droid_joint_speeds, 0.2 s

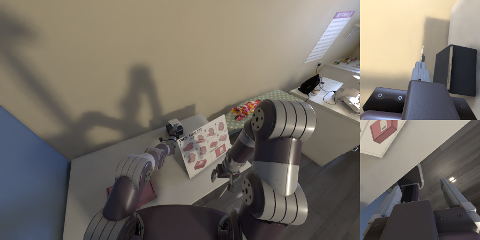R joints 7 20 10 143 1 7 -9, 292 -218 971, 0 0 -100, 0 -100 0, 94. L joints -14 70 53 23 8 -57 -94, 712 49 923, 99 -14 0, 0 -1 -100, 0. Torso joints 766. Base. Camera 26 1 1647, 73 1 -69, 2 -100 0

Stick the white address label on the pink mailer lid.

[0.00, 0.00, 0.00, 0.00, 0.00, 0.00, 0.00, 0.00, 0.01, -0.13, 0.04, 0.05, -0.01, 0.04, 0.00, 1.00, 0.000, 0.000, 0.000, 0.00]
